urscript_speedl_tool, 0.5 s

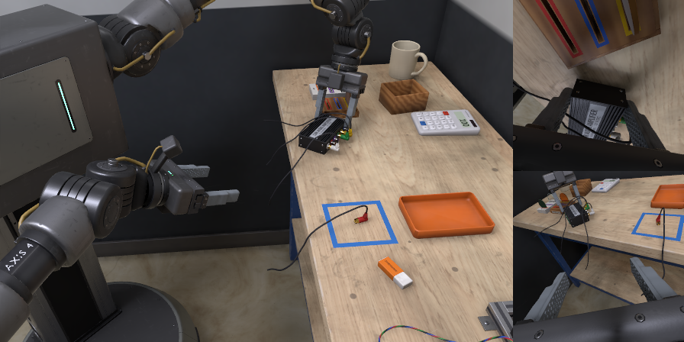R -90 506 628, 70 43 57, 63 0 -78, 83. L 173 568 955, -19 94 -28, 83 0 -55, 69. Camera 602, -2 61 79, 100 3 0

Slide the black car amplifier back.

speedl(in_tool([0.000, 0.000, 0.000, 0.00, 0.00, 0.00]), a=5) # right
rq_move(62) # right
speedl(in_tool([-0.004, 0.028, 0.001, 0.18, 0.00, 0.49]), a=5) # left
rq_move(117) # left
